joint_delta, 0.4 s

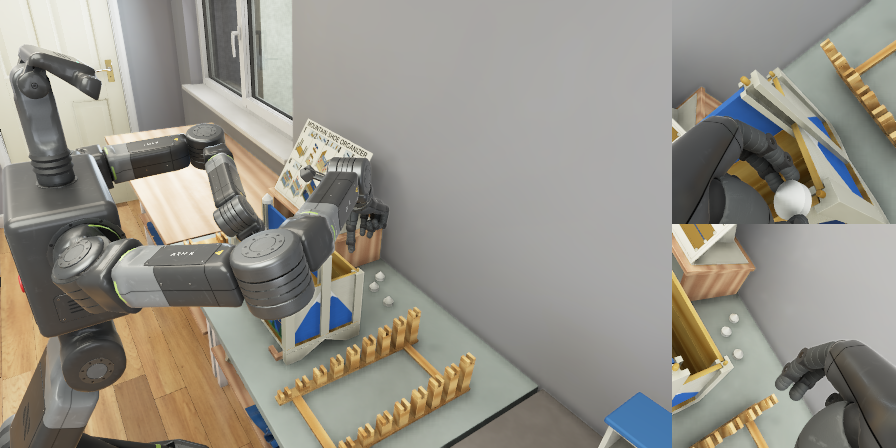R joints 116 52 -106 95 98 -57 13, 534 -224 1182, 0 0 -100, 87 50 0, 60, tips 15 9 124, 24 84 125, 6 84 125, -10 40 66, -22 39 59. L joints 95 0 -99 102 57 -91 108, 401 -104 1044, 0 1 -100, -100 -5 0, 25, tips 15 -26 124, 24 -66 125, 6 -66 125, -10 -42 56, -22 -42 51. Torso joints 386. Base. Camera -2 -944 1719, 48 73 -49, 85 -53 4

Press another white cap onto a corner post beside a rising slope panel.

R500500500500500499501500t500500500i500500500m500500500r500500499l500500499 L476486509476470512464485t501493499i499504499m500504499r500500501l501500500 B500500500
